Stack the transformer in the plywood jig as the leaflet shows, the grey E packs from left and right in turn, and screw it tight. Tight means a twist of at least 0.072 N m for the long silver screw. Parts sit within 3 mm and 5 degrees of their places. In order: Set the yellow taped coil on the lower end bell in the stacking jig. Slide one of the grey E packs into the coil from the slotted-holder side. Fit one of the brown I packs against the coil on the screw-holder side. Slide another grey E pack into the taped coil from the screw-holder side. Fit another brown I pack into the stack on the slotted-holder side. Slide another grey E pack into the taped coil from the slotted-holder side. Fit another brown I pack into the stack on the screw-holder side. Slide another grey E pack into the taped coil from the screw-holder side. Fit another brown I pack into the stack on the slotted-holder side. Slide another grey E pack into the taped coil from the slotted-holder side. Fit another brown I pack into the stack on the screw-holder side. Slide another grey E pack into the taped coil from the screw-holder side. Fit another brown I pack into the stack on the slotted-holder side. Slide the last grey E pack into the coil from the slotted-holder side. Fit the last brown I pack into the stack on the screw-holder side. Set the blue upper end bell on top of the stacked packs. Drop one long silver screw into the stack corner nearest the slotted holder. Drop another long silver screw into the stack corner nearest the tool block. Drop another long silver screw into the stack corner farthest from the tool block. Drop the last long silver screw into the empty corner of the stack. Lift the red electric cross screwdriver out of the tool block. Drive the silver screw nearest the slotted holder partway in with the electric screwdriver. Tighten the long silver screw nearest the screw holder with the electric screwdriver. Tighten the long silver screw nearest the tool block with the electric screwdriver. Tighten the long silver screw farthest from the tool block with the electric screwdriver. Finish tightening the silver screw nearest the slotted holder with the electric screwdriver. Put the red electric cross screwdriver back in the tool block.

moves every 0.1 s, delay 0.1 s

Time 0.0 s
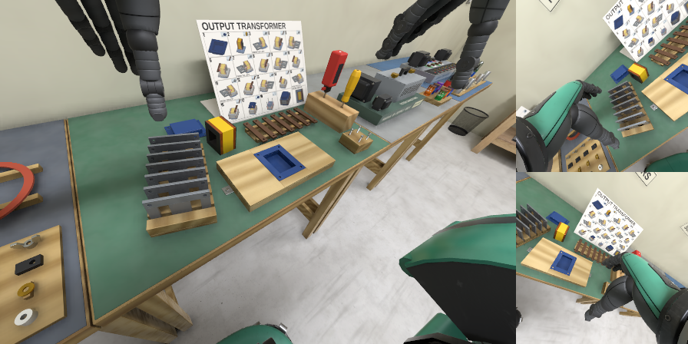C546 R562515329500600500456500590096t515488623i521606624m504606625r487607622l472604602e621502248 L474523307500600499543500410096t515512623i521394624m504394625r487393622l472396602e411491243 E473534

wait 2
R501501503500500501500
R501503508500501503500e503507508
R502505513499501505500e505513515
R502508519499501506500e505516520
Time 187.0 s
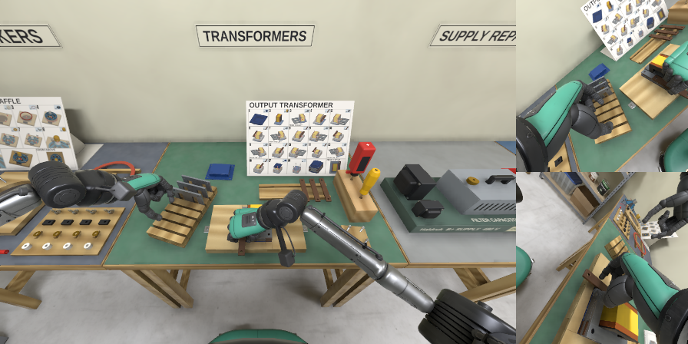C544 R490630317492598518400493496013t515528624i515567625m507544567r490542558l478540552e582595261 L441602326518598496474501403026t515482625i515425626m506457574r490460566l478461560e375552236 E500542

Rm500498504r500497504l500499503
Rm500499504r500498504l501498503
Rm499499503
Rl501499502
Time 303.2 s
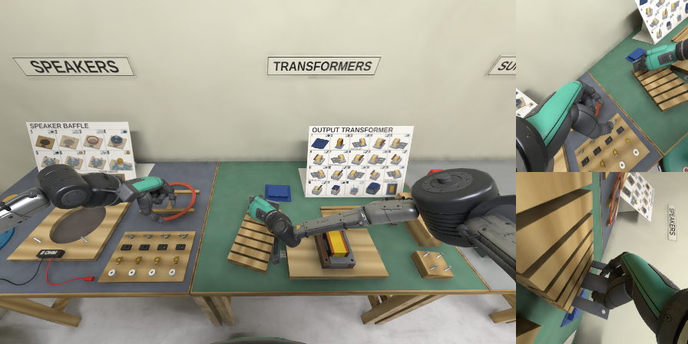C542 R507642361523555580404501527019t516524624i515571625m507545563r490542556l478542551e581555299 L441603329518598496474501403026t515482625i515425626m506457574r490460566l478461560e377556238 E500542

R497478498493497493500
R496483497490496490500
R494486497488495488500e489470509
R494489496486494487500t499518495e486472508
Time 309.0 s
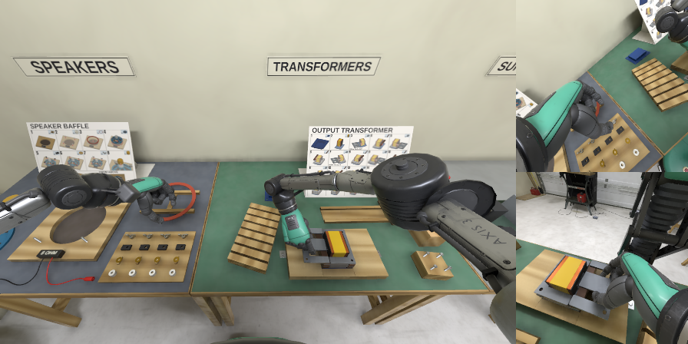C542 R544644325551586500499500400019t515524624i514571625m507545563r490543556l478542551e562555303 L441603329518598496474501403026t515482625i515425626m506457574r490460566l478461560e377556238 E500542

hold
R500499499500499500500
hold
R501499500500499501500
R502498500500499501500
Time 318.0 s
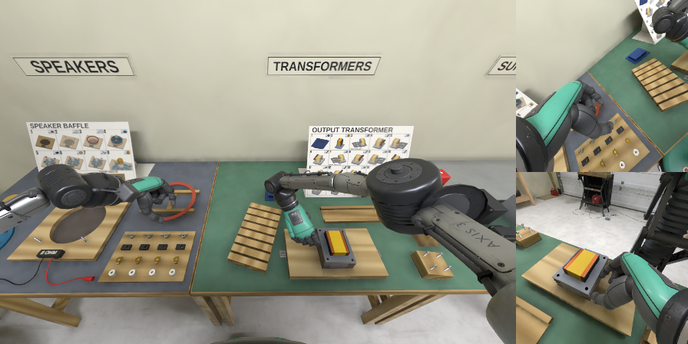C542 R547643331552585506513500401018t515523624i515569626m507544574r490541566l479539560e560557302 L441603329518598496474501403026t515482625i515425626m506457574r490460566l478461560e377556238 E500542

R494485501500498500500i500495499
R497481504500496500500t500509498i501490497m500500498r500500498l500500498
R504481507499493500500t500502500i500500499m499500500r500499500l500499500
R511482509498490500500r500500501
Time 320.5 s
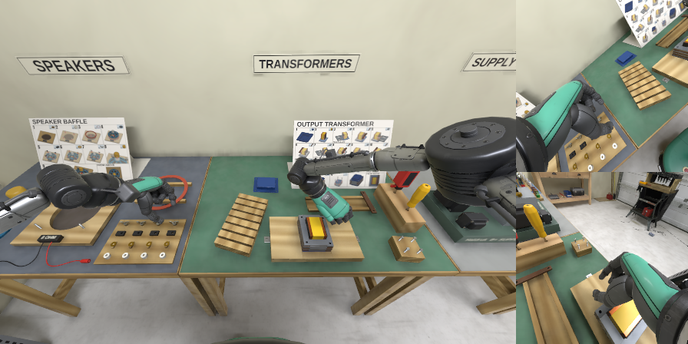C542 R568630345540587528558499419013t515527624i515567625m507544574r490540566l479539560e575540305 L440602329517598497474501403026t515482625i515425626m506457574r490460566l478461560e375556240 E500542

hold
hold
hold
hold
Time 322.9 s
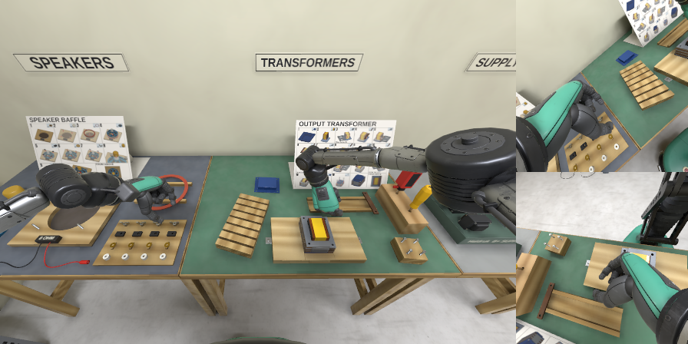C542 R571631352563571531492545411013t515527624i515567625m507544574r490540566l479539560e578544302 L441603329518598496474501403026t515482625i515425626m506457574r490460566l478461560e377556238 E500542

R501499502510516500500
R502499502510516500500
R502499503510517500500
R502500502510517499500e502497500
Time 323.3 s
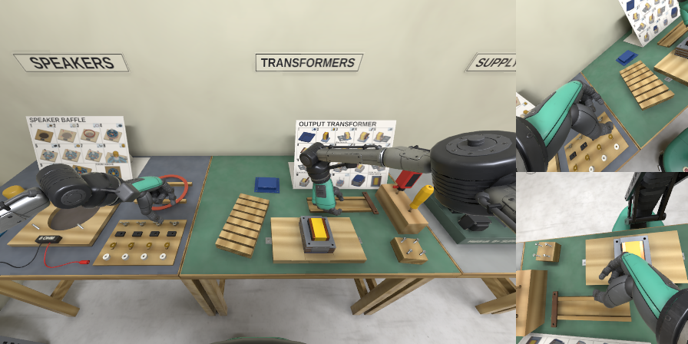C542 R572631353570567525471558424013t515527624i515567625m507544574r490540566l479539560e580544302 L441603329518598496474501403026t515482625i515425626m506457574r490460566l478461560e377556238 E500542

R502500501509517499500
R501499501509517499500
R501500501509517500500
R502500500509517500500
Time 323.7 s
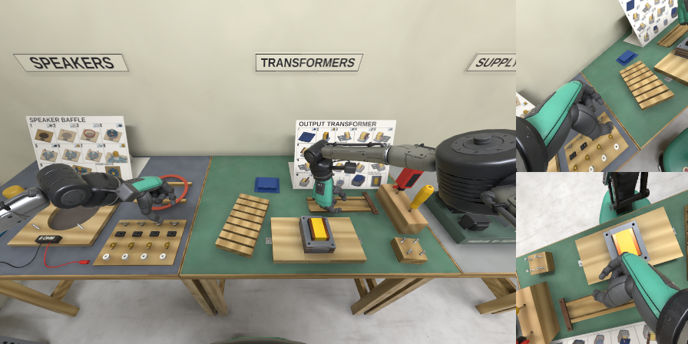C542 R573631353576563515455568442013t515527624i515567625m507544574r490540566l479539560e582543301 L441603329518598496474501403026t515482625i515425626m506457574r490460566l478461560e377556238 E500542

R502500500508517499500
R502500500508517499500
R502500500508518499500
R502499500509518500500
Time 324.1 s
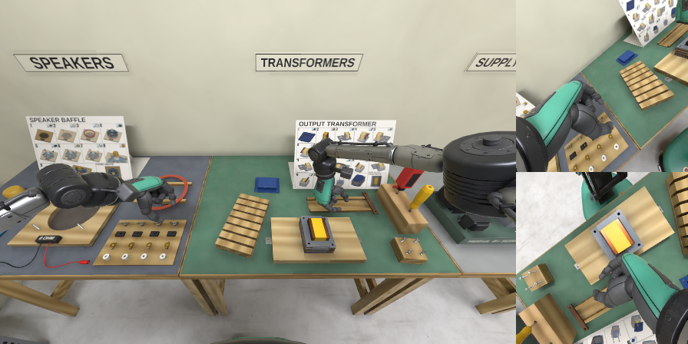C542 R574631353579562502443574464013t515527624i515567625m507544574r490540566l479539560e584544300 L441603329518598496474501403026t515482625i515425626m506457574r490460566l478461560e377556238 E500542

R501500501509517500500e506495498
R502500501508517499500
R502500500507518499500
R502501500508518500500
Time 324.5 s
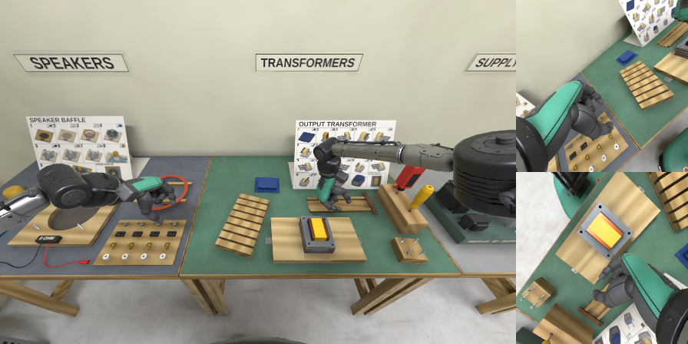C542 R574631353578561489438578490013t515527624i515567625m507544574r490540566l479539560e586543300 L441603329518598496474501403026t515482625i515425626m506457574r490460566l478461560e377556238 E500542

R502501501508518500500
R503501501507518500500
R502501500507518500500
R502501500508517499500
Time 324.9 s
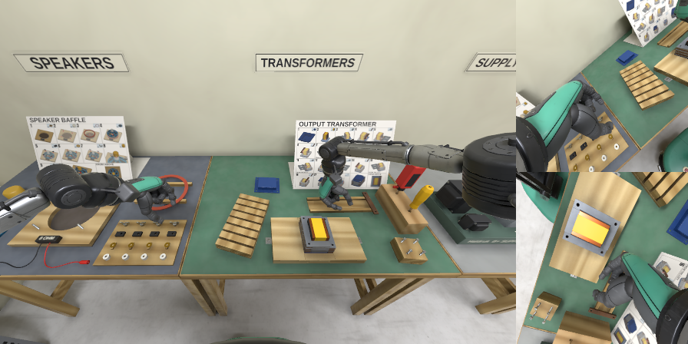C542 R575631353573563475438577516013t515527624i515567625m507544574r490540566l479539560e589543298 L441603329518598496474501403026t515482625i515425626m506457574r490460566l478461560e377556238 E500542

R503501501508517499500
R503501501507518500500e505496498
R503502501507518500500
R504502502508518500500
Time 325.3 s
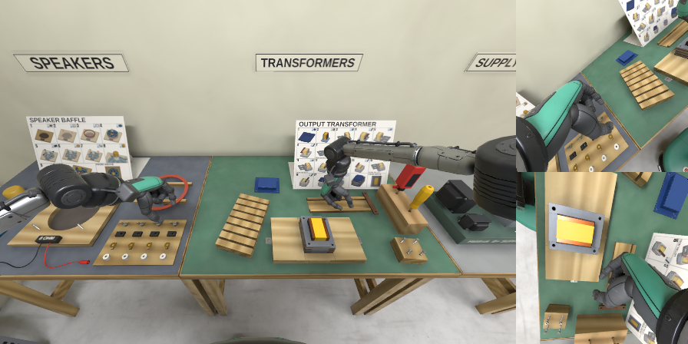C542 R576632352565566463446575540013t515527624i515567625m507544574r490540566l479539560e591541297 L441603329518598496474501403026t515482625i515425626m506457574r490460566l478461560e377556238 E500542

R504502502508518500500
R504502502507518500500
R504502503507518500500
R504502503507518500500
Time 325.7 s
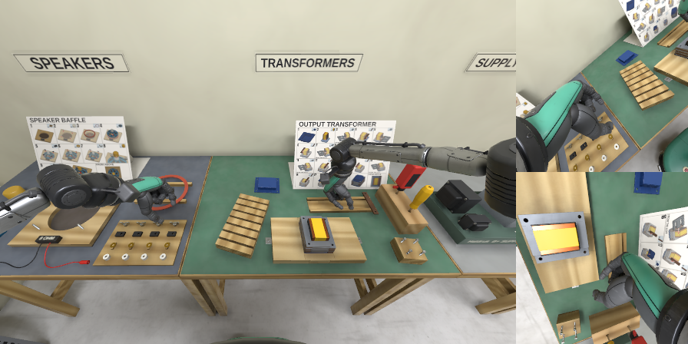C542 R577633353554571455460569560013t515527624i515567625m507544574r490540566l479539560e594542295 L441603329518598496474501403026t515482625i515425626m506457574r490460566l478461560e377556238 E500542

R504502502507518500500
R505502502507518500500
R506502503508518500500e506496497
R506503503508518500500
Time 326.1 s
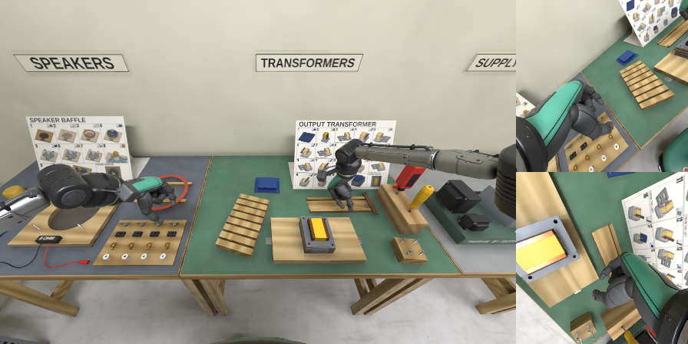C542 R578635354541576450479562576013t515527624i515567625m507544574r490540566l479539560e597541294 L441603329518598496474501403026t515482625i515425626m506457574r490460566l478461560e377556238 E500542

R506503503508518500500
R507503503508518500500
R508503504508518501500
R508503504508517501500
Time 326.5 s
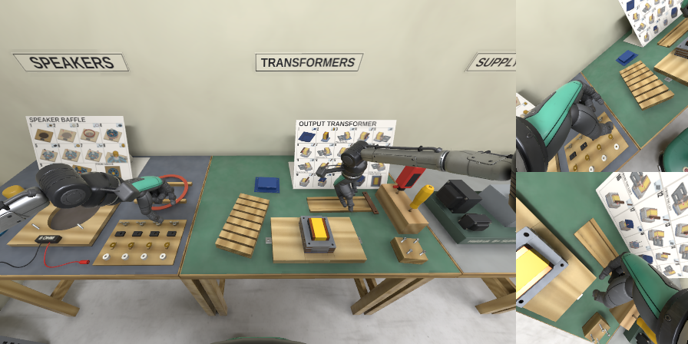C542 R581636355527582450501552585013t515527624i515567625m507544574r490540566l479539560e600541292 L441603329518598496474501403026t515482625i515425626m506457574r490460566l478461560e377556238 E500542

R508503505508517501500
R508503505508518500500
R509503504508518500500
R508503504508518501500e503498498
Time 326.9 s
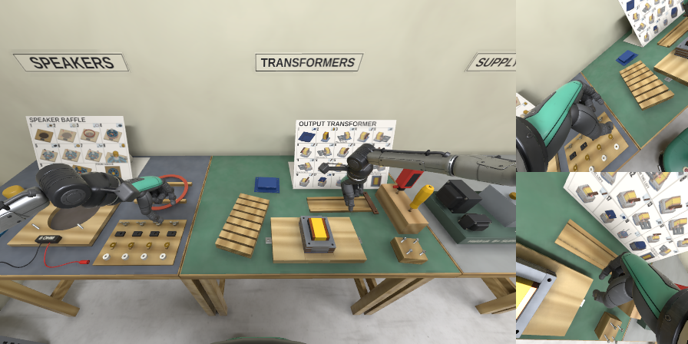C542 R584638358513588455523542588013t515527624i515567625m507544574r490540566l479539560e602541290 L441603329518598496474501403026t515482625i515425626m506457574r490460566l478461560e377556238 E500542

R509503504508518501500
R510503505508518500500
R512504504509517500500
R513503505510517501500
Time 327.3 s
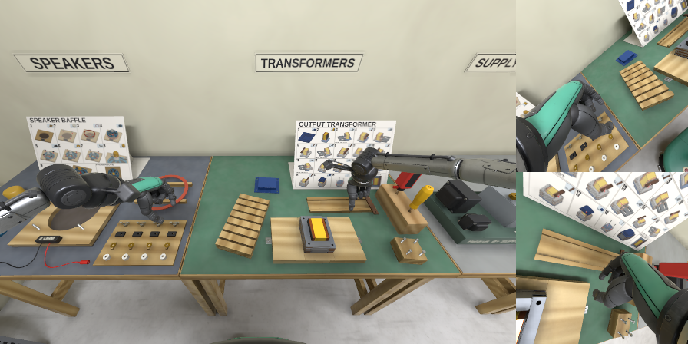C542 R587640360501593464546532583013t515527624i515567625m507544574r490540566l479539560e604541289 L441603329518598496474501403026t515482625i515425626m506457574r490460566l478461560e377556238 E500542

R513504505510517501500
R513504505509517500500
R513504505509517500500
R513504505510517501500
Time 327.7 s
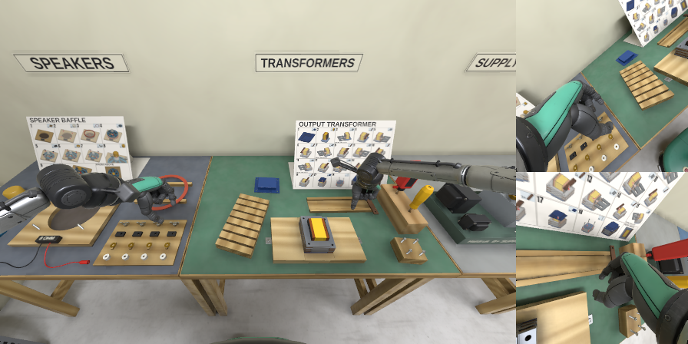C542 R592641363493597478565521572013t515527624i515567625m507544574r490540566l479539560e605543287 L441603329518598496474501403026t515482625i515425626m506457574r490460566l478461560e377556238 E500542

R513504505510517501500
R514504504510517500500
R515505504510517500500e500501499
R516505503511517501500
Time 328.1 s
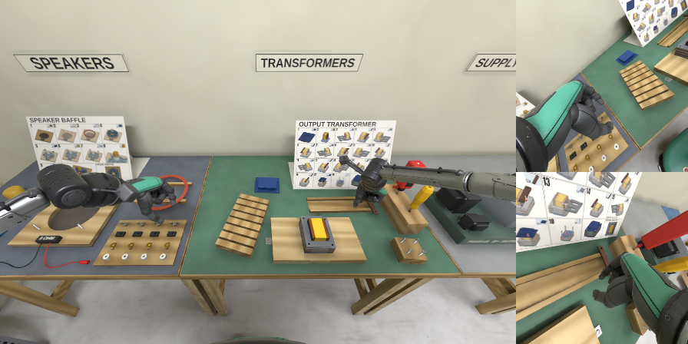C542 R598643365488599495582513556013t515527624i515567625m507544574r490540566l479539560e606545286 L441603329518598496474501403026t515482625i515425626m506457574r490460566l478461560e377556238 E500542

R517505504511516500500
R518506503511516500500
R518506503512516500500
R519506504512516500500
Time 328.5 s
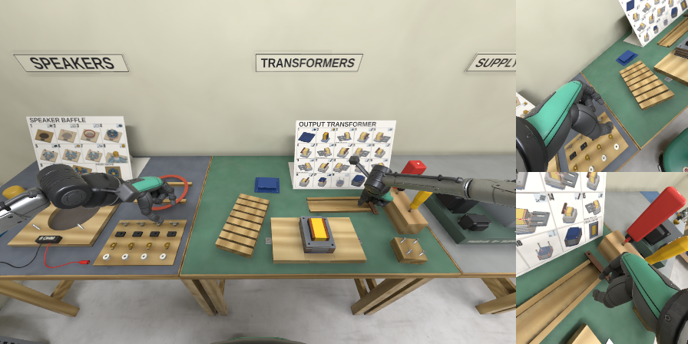C542 R605646367488598514593506536013t515527624i515567625m507544574r490540566l479539560e607547285 L441603329518598496474501403026t515482625i515425626m506457574r490460566l478461560e377556238 E500542

R518506504512516500500
R517506503512515500500
R516505503511514499500
R513505503509512500500
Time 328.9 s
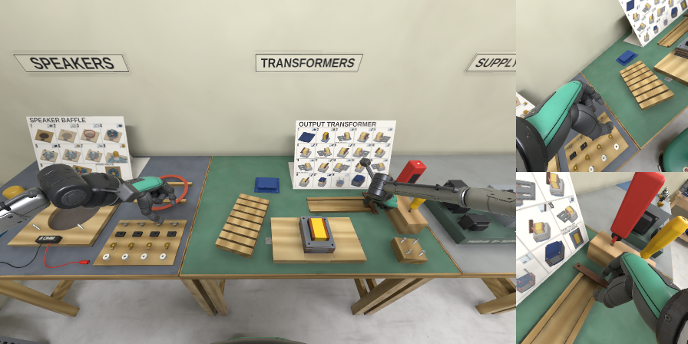C542 R613649370494594533599501515013t515527624i515567625m507544574r490540566l479539560e605552285 L441603329518598496474501403026t515482625i515425626m506457574r490460566l478461560e377556238 E500542

R509503502506509500500
R506502501504505500500
hold
hold
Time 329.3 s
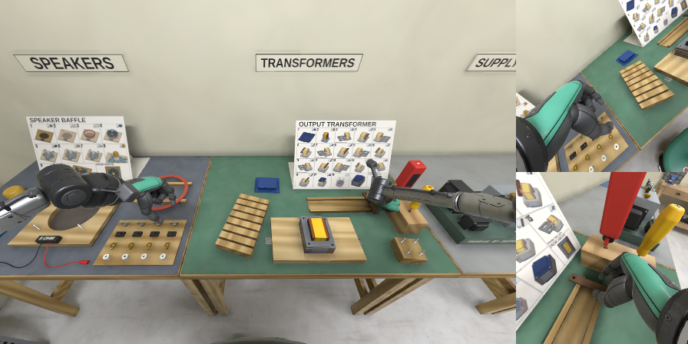C542 R617650371498591541600501504013t515527624i515567625m507544574r490540566l479539560e604554285 L441603329518598496474501403026t515482625i515425626m506457574r490460566l478461560e377556238 E500542

hold
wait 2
R500500500500501500500
hold
hold
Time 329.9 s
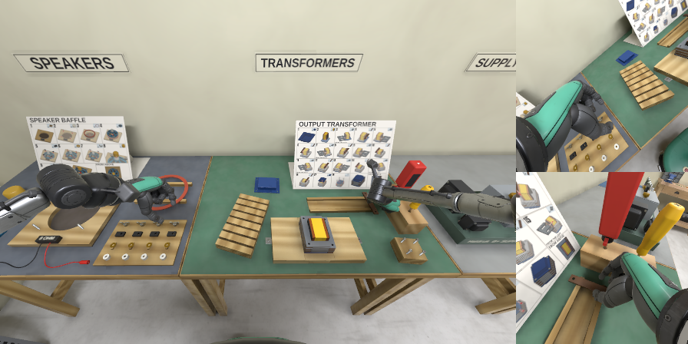C542 R617650371498591541600501503013t515527624i515567625m507544574r490540566l479539560e604554285 L441603329518598496474501403026t515482625i515425626m506457574r490460566l478461560e377556238 E500542

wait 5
R500501500
R501504499500499499500
R501508499
R500510500501500499500
R499510500501500499500
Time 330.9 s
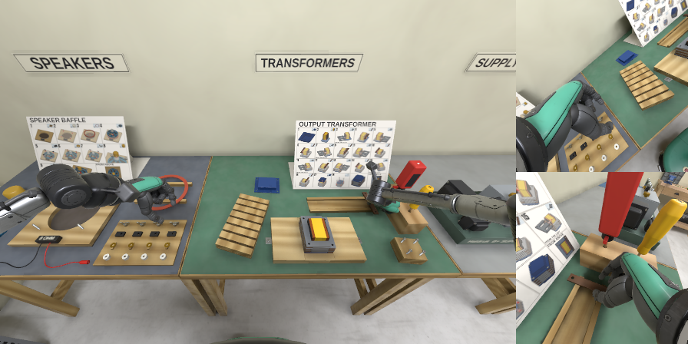C542 R617652371499591541600500504013t515527624i515567625m507544574r490540566l479539560e603556285 L441603329518598496474501403026t515482625i515425626m506457574r490460566l478461560e377556238 E500542

R500509499
R501506500
R500503500
hold
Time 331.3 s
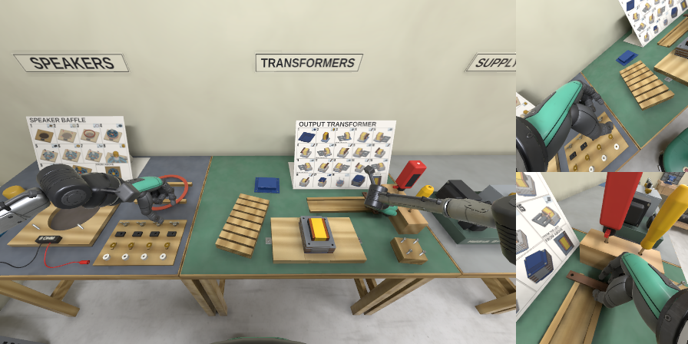C542 R618656371499591542600499504013t515527624i515567625m507544574r490540566l479539560e601558286 L441603329518598496474501403026t515482625i515425626m506457574r490460566l478461560e377556238 E500542

R500500500
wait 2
Rt500504500i500497500
Rt500506500i500495500
Ri500495500
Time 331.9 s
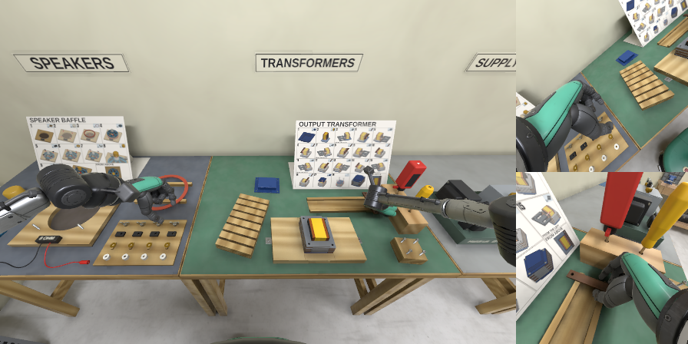C542 R617656371499591542600499504010t515529624i515565626m507544574r490540566l479539560e601558286 L441603329518598496474501403026t515482625i515425626m506457574r490460566l478461560e377556238 E500542

Rt500505500i500495500
Rt500503499i500496499
Rt501511496i502489496m500500498r500500498l500500498
Rt502518493i503482493m500500497r500500497
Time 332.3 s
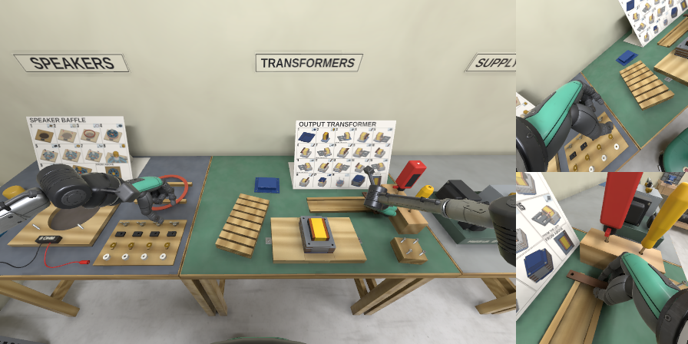C542 R617656371499591542600499504006t515532624i515562625m507544574r490540566l479539559e601558286 L441603329518598496474501403026t515482625i515425626m506457574r490460566l478461560e377556238 E500542

Rt502520493i503481493m500500497r500500497l501500497
Rm500500497r500500497
Rm500500497r500500497l501501497
Rm500500497r500500497
Rm500500497r500500497l500500498
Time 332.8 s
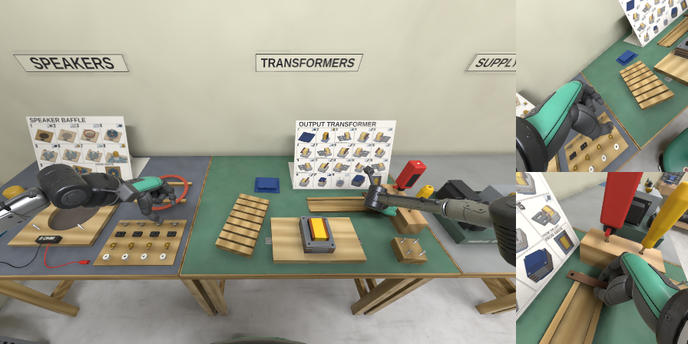C542 R617656371499591542600499504005t515533624i515561625m507544569r490540561l479540555e601558286 L441603329518598496474501403026t515482625i515425626m506457574r490460566l478461560e377556238 E500542

Rm500500497r500501497l500500498
hold
R500497500m500500497r500501498l500501498e500496502
R500494500
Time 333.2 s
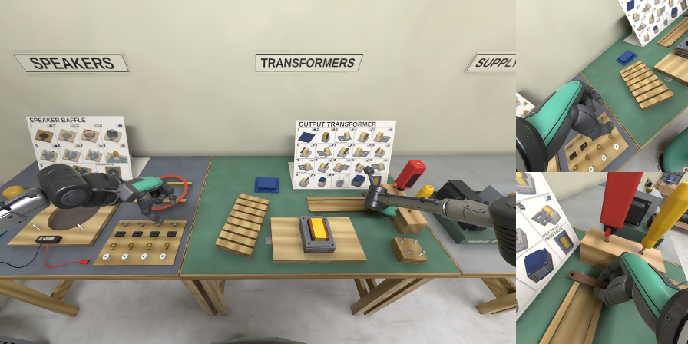C542 R617656371499591542600499504005t515533624i515561625m507544566r490541558l479540553e601557286 L441603329518598496474501403026t515482625i515425626m506457574r490460566l478461560e377556238 E500542

R500489500
R499483499m500501498r499501499l500501499
R495478496500499500500
R490477493
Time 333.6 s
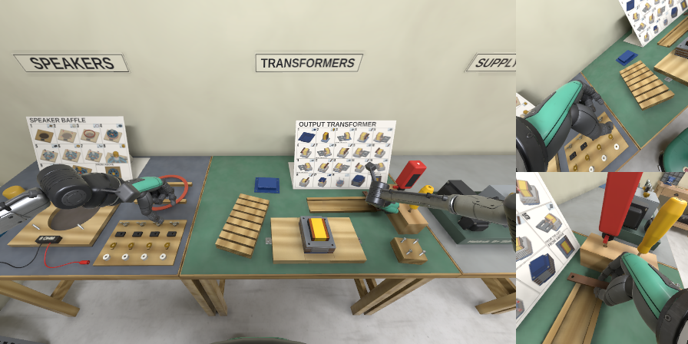C542 R617649370499591542600499504005t515533624i515561625m507545563r490542557l478541551e605553284 L441603329518598496474501403026t515482625i515425626m506457574r490460566l478461560e377556238 E500542

R481480487498498500500r500501499
R472484481497496500500e512485493
R465489474497496501500e512487491
R461493470497497501500e509492492
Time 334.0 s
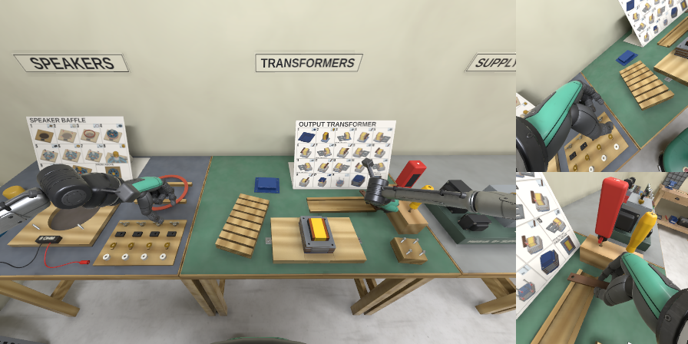C542 R605642362497592539600500509005t515533624i515561625m507545563r490543556l478542551e611547281 L441603329518598496474501403026t515482625i515425626m506457574r490460566l478461560e377556238 E500542

R461493467497497501500
R462491465497498501500e508500490
R463490464497500500500e506503492
R464489463497501500500e504501495
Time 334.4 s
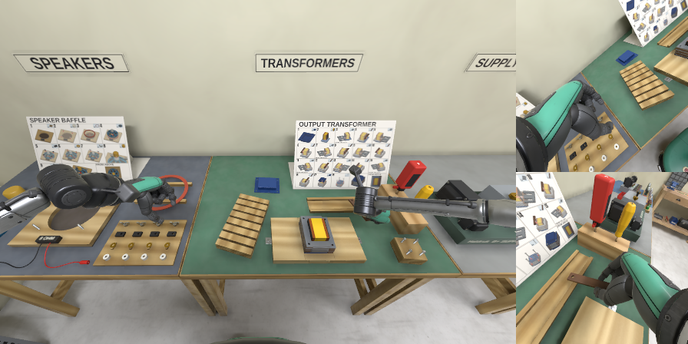C542 R589638348496593535599501511005t515533624i515561625m507545563r490543556l478542551e614546277 L441603329518598496474501403026t515482625i515425626m506457574r490460566l478461560e377556238 E500542

R465489463e502499498
R465489463499502500500
R464492462500503500500
R464496462502504500500e494519501
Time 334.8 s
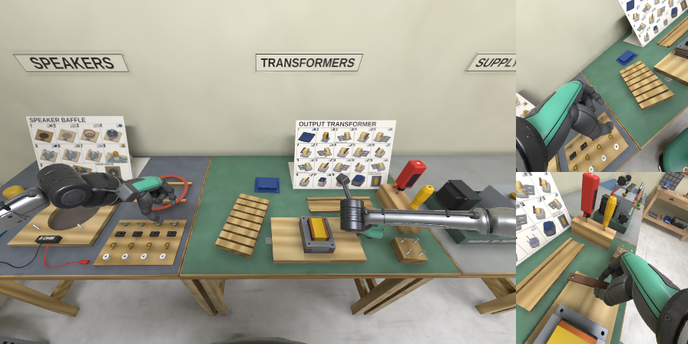C542 R574633332496594534600501508005t515533624i515561625m507545563r490543556l478542551e613547277 L441603329518598496474501403026t515482625i515425626m506457574r490460566l478461560e377556238 E500542

R468500466504504500500e495537491
R473504472505504500500e494547483
R482505481504503500500e494540482
R489504489503502500500e495526487
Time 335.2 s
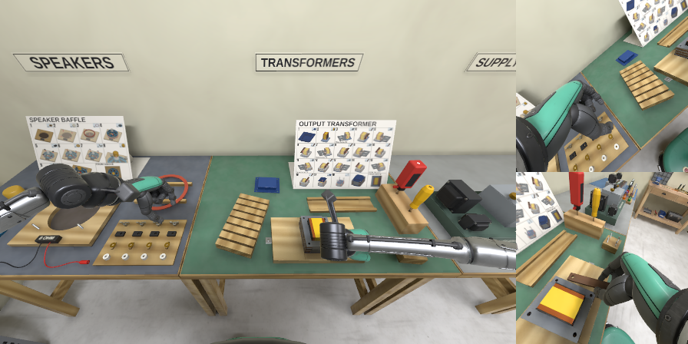C542 R563634320499592540600501502005t515533624i515561625m507545563r490543556l478542551e611563272 L441603329518598496474501403026t515482625i515425626m506457574r490460566l478461560e377556238 E500542

R495503495502501500500e497513493
hold
R500500500
hold
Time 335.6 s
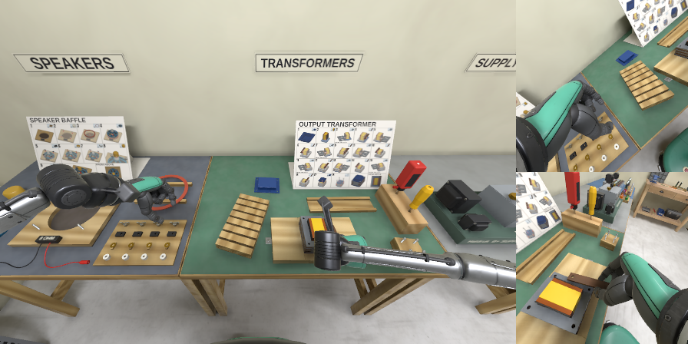C542 R561634319499591542600500501005t515533624i515561625m507545563r490543556l478542551e610567270 L441603329518598496474501403026t515482625i515425626m506457574r490460566l478461560e377556238 E500542

hold
hold
hold
R499500500
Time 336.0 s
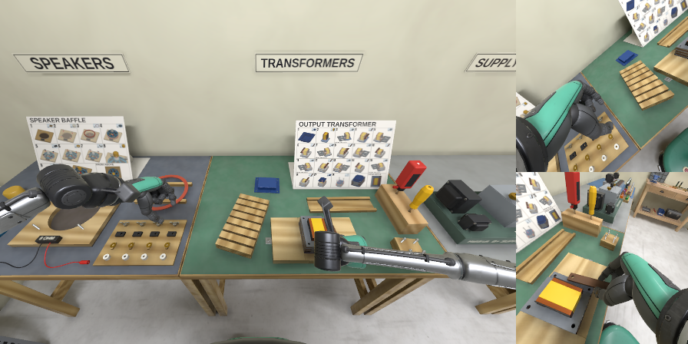C542 R561635319499591542600501502005t515533624i515561625m507545563r490543556l478542551e610567270 L441603329518598496474501403026t515482625i515425626m506457574r490460566l478461560e377556238 E500542

R499501500500501499500
R499503499500502498500
R498504499500503497500e493511500
R498506499501503496500e491514499
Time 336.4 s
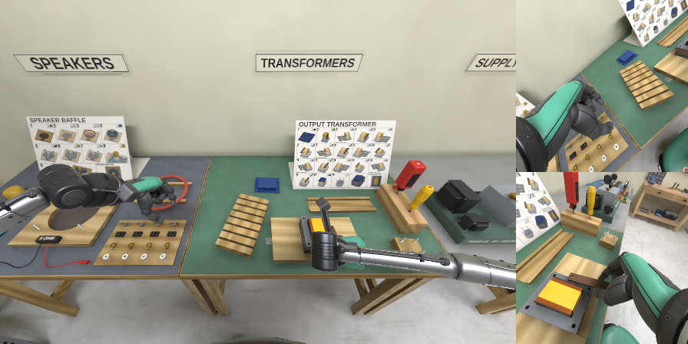C542 R561636319502591542600498499005t515533624i515561625m507545563r490543556l478542551e608569271 L441603329518598496474501403026t515482625i515425626m506457574r490460566l478461560e377556238 E500542

R498508499500502497500e491512500
R499509500500501498500e494508500
R499510500e495507499
R500509500
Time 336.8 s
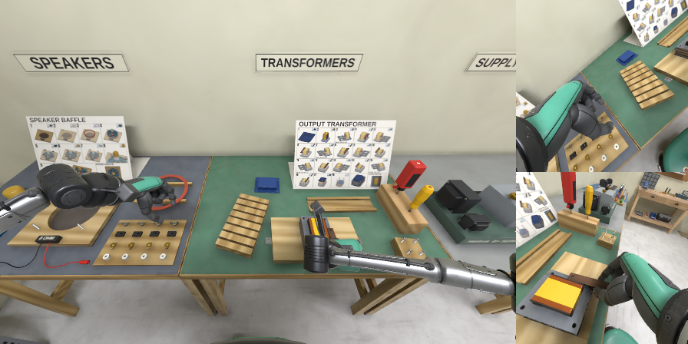C542 R561640319506591542600494497005t515533624i515561625m507545563r490543556l478542551e605573270 L441603329518598496474501403026t515482625i515425626m506457574r490460566l478461560e377556238 E500542

R500508500
R500505500
R500502499e499505496
hold
